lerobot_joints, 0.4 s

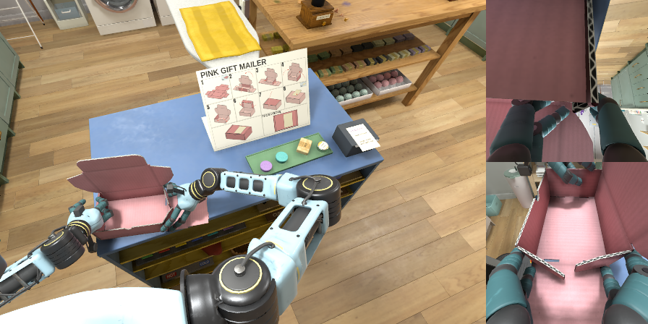R joints 59 57 -94 102 117 -33 19, 423 -86 828, 6 76 -65, 100 -8 1, 112, tips 18 -67 131, 19 83 120, -19 62 133, -19 -59 134. L joints 24 44 -64 123 -8 -68 -17, 480 116 861, 79 -9 -60, 8 100 -4, 3, tips 19 13 133, 19 -7 126, -19 -4 128, -19 44 132. Torso joints 711. Base. Camera 26 -212 1627, 53 -17 -83, -27 -96 2
{"right_j1.pos": 59.2, "right_j2.pos": 56.6, "right_j3.pos": -93.6, "right_j4.pos": 102.1, "right_j5.pos": 117.3, "right_j6.pos": -32.6, "right_j7.pos": 18.8, "right_grip.pos": 100, "right_thumb_x.pos": 18.3, "right_thumb_y.pos": -66.9, "right_thumb_z.pos": 130.5, "right_index_x.pos": 18.6, "right_index_y.pos": 83.1, "right_index_z.pos": 120.4, "right_middle_x.pos": -18.6, "right_middle_y.pos": 61.8, "right_middle_z.pos": 132.7, "right_ring_x.pos": -18.6, "right_ring_y.pos": -58.9, "right_ring_z.pos": 133.6, "left_j1.pos": 23.8, "left_j2.pos": 43.9, "left_j3.pos": -63.8, "left_j4.pos": 122.8, "left_j5.pos": -8.5, "left_j6.pos": -67.9, "left_j7.pos": -17.5, "left_grip.pos": 3, "left_thumb_x.pos": 18.8, "left_thumb_y.pos": 12.9, "left_thumb_z.pos": 132.7, "left_index_x.pos": 18.6, "left_index_y.pos": -6.7, "left_index_z.pos": 125.7, "left_middle_x.pos": -18.6, "left_middle_y.pos": -3.6, "left_middle_z.pos": 128.4, "left_ring_x.pos": -18.6, "left_ring_y.pos": 44.1, "left_ring_z.pos": 131.5, "t1.pos": 710.5, "forward.pos": 0.0, "left.pos": 0.0, "turn_left.pos": 0.0}

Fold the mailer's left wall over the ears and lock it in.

{"right_j1.pos": 58.8, "right_j2.pos": 56.1, "right_j3.pos": -93.8, "right_j4.pos": 101.3, "right_j5.pos": 117.4, "right_j6.pos": -32.8, "right_j7.pos": 18.4, "right_grip.pos": 100, "right_thumb_x.pos": 19.1, "right_thumb_y.pos": -64.4, "right_thumb_z.pos": 131.0, "right_index_x.pos": 18.6, "right_index_y.pos": 77.4, "right_index_z.pos": 124.0, "right_middle_x.pos": -18.6, "right_middle_y.pos": 63.8, "right_middle_z.pos": 132.2, "right_ring_x.pos": -18.6, "right_ring_y.pos": -64.0, "right_ring_z.pos": 131.4, "left_j1.pos": 22.0, "left_j2.pos": 45.1, "left_j3.pos": -64.0, "left_j4.pos": 122.9, "left_j5.pos": -13.3, "left_j6.pos": -65.2, "left_j7.pos": -14.6, "left_grip.pos": 0, "left_thumb_x.pos": 18.9, "left_thumb_y.pos": -5.5, "left_thumb_z.pos": 124.0, "left_index_x.pos": 18.6, "left_index_y.pos": 8.1, "left_index_z.pos": 115.9, "left_middle_x.pos": -18.6, "left_middle_y.pos": -0.3, "left_middle_z.pos": 127.8, "left_ring_x.pos": -18.6, "left_ring_y.pos": 44.2, "left_ring_z.pos": 131.4, "t1.pos": 710.1, "forward.pos": 0.0, "left.pos": 0.0, "turn_left.pos": 0.0}
